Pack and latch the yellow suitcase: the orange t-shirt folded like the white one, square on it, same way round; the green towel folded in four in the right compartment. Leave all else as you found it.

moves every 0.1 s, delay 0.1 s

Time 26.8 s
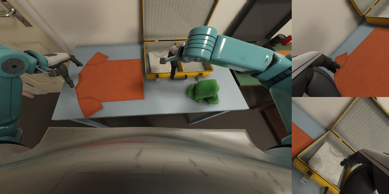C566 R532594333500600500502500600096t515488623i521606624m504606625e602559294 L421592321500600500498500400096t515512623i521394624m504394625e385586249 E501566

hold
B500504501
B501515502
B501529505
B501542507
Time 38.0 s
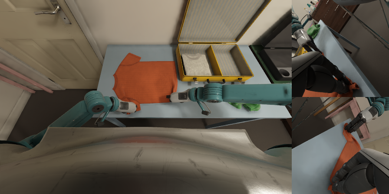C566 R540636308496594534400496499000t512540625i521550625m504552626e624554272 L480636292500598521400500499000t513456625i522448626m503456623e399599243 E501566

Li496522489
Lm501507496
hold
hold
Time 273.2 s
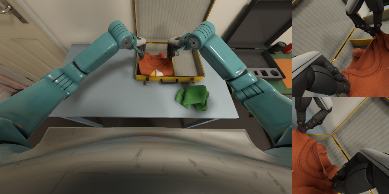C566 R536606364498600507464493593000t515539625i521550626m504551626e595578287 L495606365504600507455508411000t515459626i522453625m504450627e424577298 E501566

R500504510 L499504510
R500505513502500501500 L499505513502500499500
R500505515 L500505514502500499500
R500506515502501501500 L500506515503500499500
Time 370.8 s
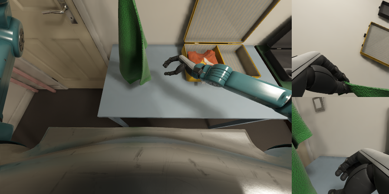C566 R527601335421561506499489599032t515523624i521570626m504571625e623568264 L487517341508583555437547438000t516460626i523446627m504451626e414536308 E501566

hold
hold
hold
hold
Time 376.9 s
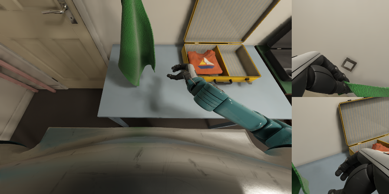C566 R533597328437561547560500580032t515523624i521570626m504571625e611589253 L488517343466583545500547412000t515460626i523447627m504451626e431496302 E501566

hold
hold
hold
hold
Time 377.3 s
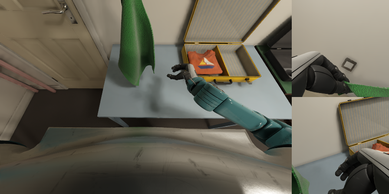C566 R533597328437561547560500580032t515523624i521570626m504571625e611589253 L488517343466583545500547412000t515460626i523447627m504451626e431496302 E501566

hold
hold
hold
hold
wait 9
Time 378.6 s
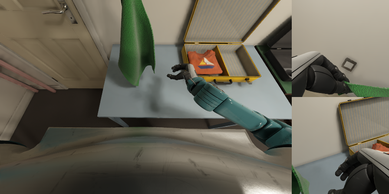C566 R533597328437561547560500580032t515523624i521570626m504571625e611589253 L488517343466583545500547412000t515460626i523447627m504451626e431496302 E501566

hold
hold
hold
hold
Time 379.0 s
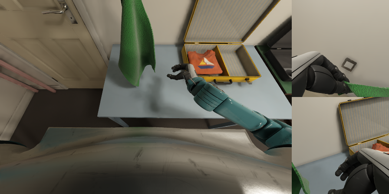C566 R533597328437561547560500580032t515523624i521570626m504571625e611589253 L488517343466583545500547412000t515460626i523447627m504451626e431496302 E501566

hold
hold
hold
hold
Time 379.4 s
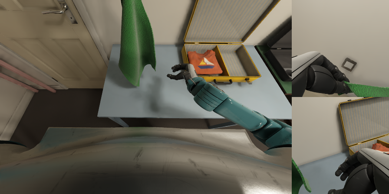C566 R533597328437561547560500580032t515523624i521570626m504571625e611589253 L488517343466583545500547412000t515460626i523447627m504451626e431496302 E501566

hold
hold
hold
hold
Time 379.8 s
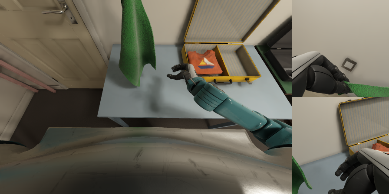C566 R533597328437561547560500580032t515523624i521570626m504571625e611589253 L488517343466583545500547412000t515460626i523447627m504451626e431496302 E501566

hold
hold
hold
hold
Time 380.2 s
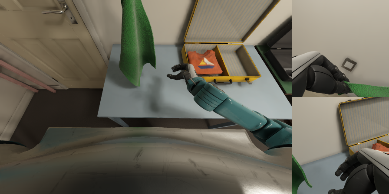C566 R533597328437561547560500580032t515523624i521570626m504571625e611589253 L488517343466583545500547412000t515460626i523447627m504451626e431496302 E501566

hold
hold
hold
hold
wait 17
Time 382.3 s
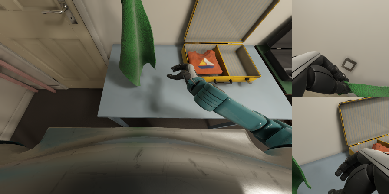C566 R533597328437561547560500580032t515523624i521570626m504571625e611589253 L488517343466583545500547412000t515460626i523447627m504451626e431496302 E501566

hold
hold
hold
hold
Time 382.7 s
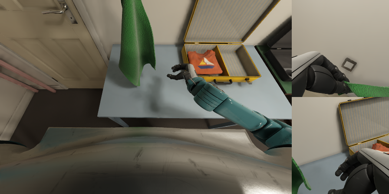C566 R533597328437561547560500580032t515523624i521570626m504571625e611589253 L488517343466583545500547412000t515460626i523447627m504451626e431496302 E501566

hold
hold
hold
hold
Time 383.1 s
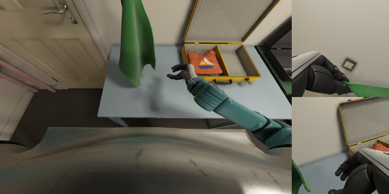C566 R533597328437561547560500580032t515523624i521570626m504571625e611589253 L488517343466583545500547412000t515460626i523447627m504451626e431496302 E501566

hold
hold
hold
hold
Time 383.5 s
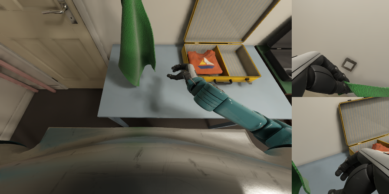C566 R533597328437561547560500580032t515523624i521570626m504571625e611589253 L488517343466583545500547412000t515460626i523447627m504451626e431496302 E501566

hold
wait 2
R497501500500501500500
R494501499500502500500
R491501499500504500500
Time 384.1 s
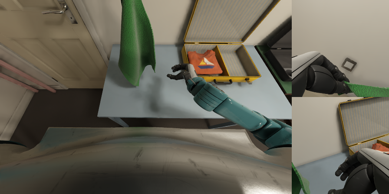C566 R533598328437561548560500580032t515523624i521570626m504571625e610589254 L488517343466583545500547412000t515460626i523447627m504451626e431496302 E501566

R488501499500507500500
R485502499500509500500
R483502499500510500500
R483503499500510500500
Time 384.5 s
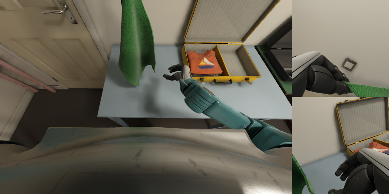C566 R528598327441561553567500574032t515523624i521570626m504571625e601596255 L488517343466583545500547412000t515460626i523447627m504451626e431496302 E501566

R482503499500511500500
R483504499500512500500e462513506
R483503500500512500500
R485503501500512500500
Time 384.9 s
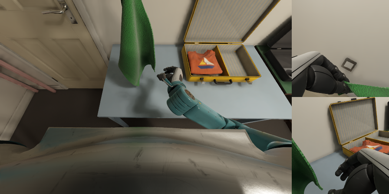C566 R521600327450561561578500563032t515523624i521570626m504571625e585603257 L488517343466583545500547412000t515460626i523447627m504451626e431496302 E501566

R486504502500510500500e466508499
R488506506500507500500e474505498
R490506510500504500500e482502502
R493506513500503500500e488500506
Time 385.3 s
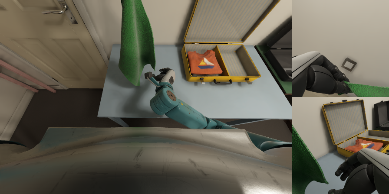C566 R516602329460561568586500551032t515523624i521570626m504571625e572606258 L488517343466583545500547412000t515460626i523447627m504451626e431496302 E501566

R494505514500503500500
R496505514
R498504512500501500500
R500503509500501500500
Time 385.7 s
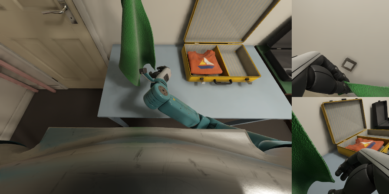C566 R513604334463562569588500547032t515523624i521570626m504571625e567606260 L488517343466583545500547412000t515460626i523447627m504451626e431496302 E501566

R500501507500501500500
hold
hold
hold
